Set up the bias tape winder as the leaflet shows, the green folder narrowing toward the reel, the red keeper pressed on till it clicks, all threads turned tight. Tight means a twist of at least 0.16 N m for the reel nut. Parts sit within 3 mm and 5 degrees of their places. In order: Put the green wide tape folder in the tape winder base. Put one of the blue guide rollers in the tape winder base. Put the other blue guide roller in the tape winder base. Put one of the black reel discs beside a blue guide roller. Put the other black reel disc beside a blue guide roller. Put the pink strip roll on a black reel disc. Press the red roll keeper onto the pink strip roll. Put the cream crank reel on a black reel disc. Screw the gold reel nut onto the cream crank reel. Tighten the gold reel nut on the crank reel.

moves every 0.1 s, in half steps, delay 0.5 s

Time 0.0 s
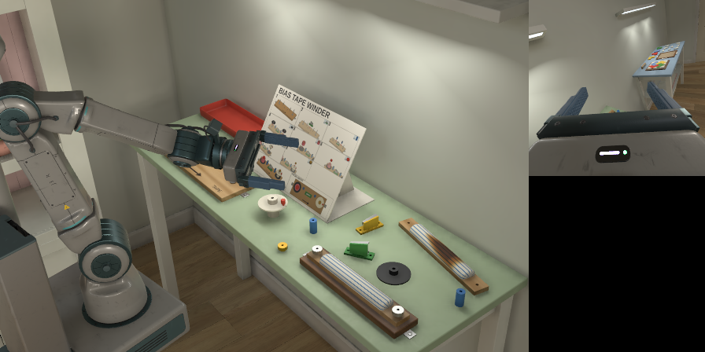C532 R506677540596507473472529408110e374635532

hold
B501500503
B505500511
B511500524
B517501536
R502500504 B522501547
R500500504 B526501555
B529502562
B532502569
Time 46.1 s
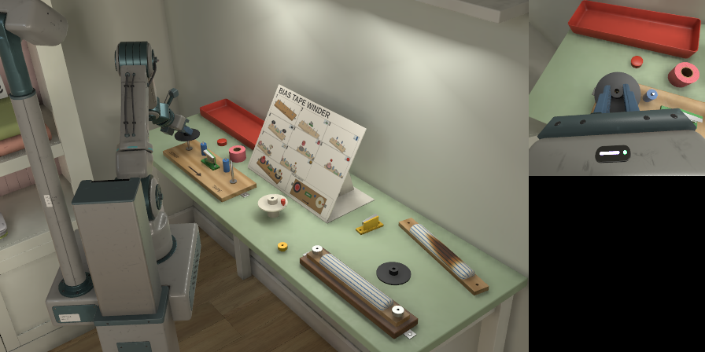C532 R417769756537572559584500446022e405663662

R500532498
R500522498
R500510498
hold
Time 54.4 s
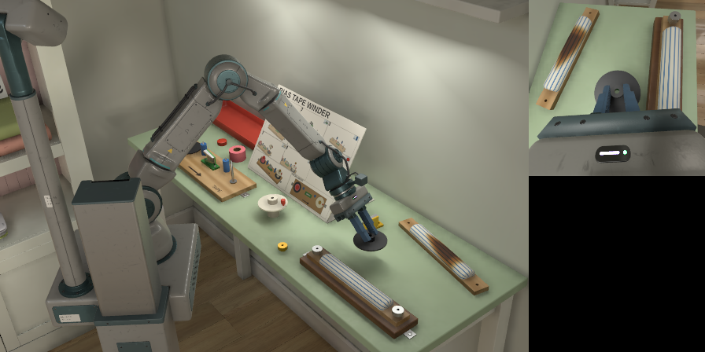C532 R553768598549578462438500422023e465656618

R429482577500468500500
R429484577500468500500
R427486579500466502500
R427488579500466502500
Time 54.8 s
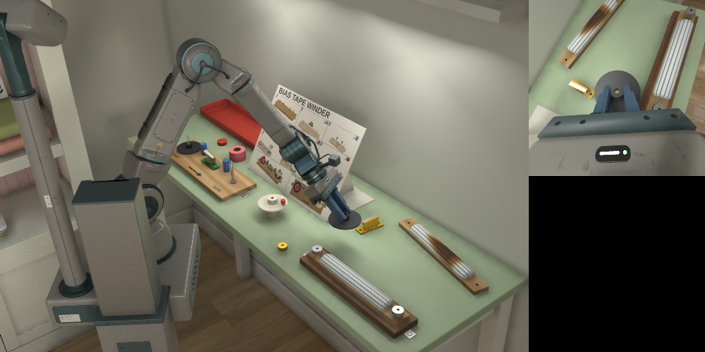C532 R538762615556579475459500409023e450647622

R427490577500468500500
R427492579500468500500
R427494579500466500500
R427496577500466500500
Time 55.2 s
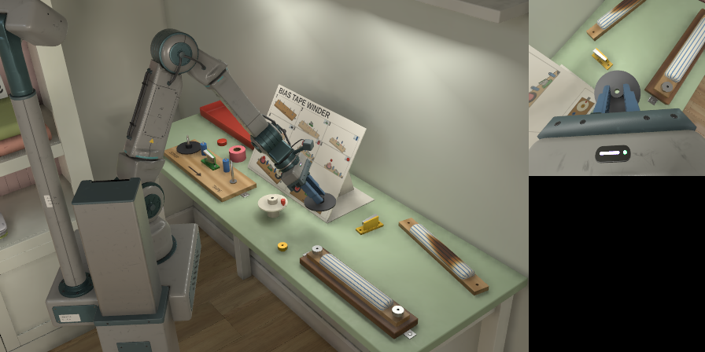C532 R522759631561579489482500402023e437641620

R425496579500466502500
R425498581500466502500
R425500579502468500500
R425502579502468500500
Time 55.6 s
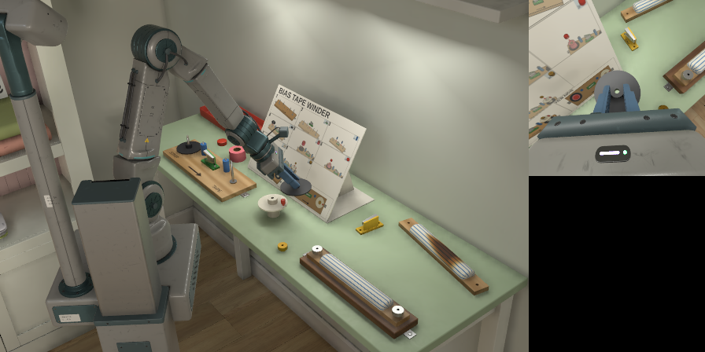C532 R505757648562579504507500400023e428638618

R423502579500466500500
R425502575500466500500
R438500564500472500500
R454500548500480502500
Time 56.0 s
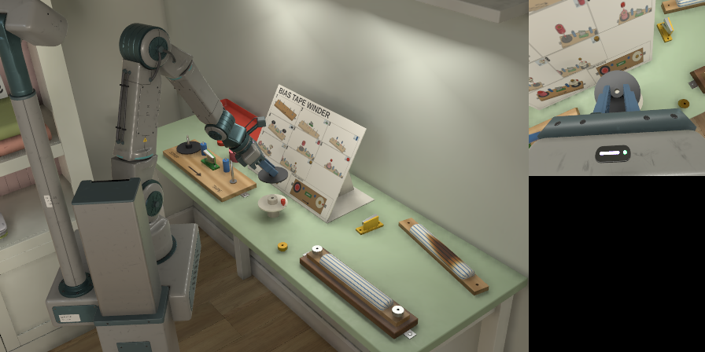C532 R489756666559579520532500405023e423636617

R473500527500488502500
hold
hold
hold
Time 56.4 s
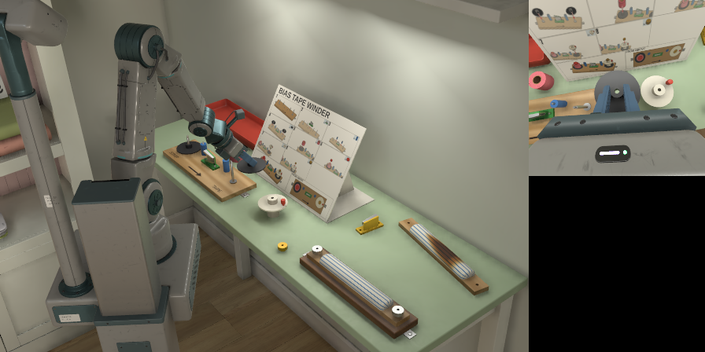C532 R473757681553579533553499415023e419637619

hold
R485500519
R467500537
R458502547
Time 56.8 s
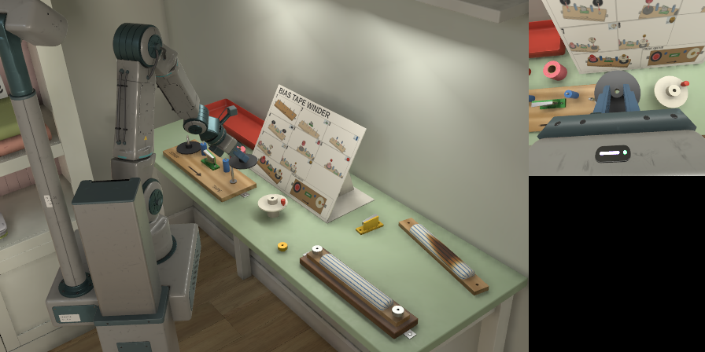C532 R470757685550579535558500418023e419637620

R460502545
R469512535
R479522525
R488522514
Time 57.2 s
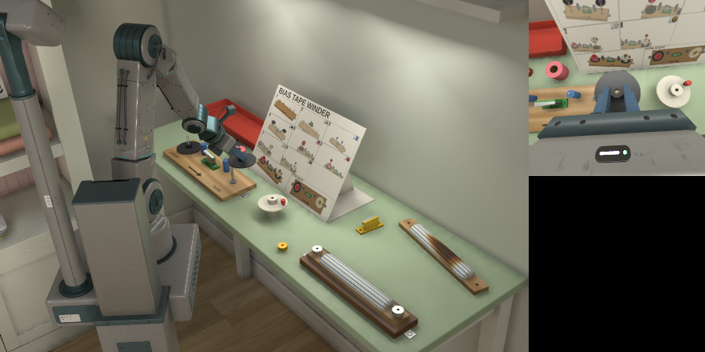C532 R467757689550579535558500418023e418637622

R496514504
R500512500
R500514500
R500524500e515510520
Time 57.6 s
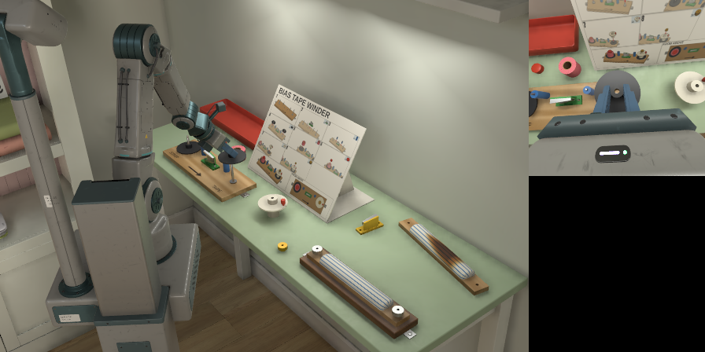C532 R460760696550579535558500418023e417640628

R500534500e519516527
R502540500
R500544500
R498544500
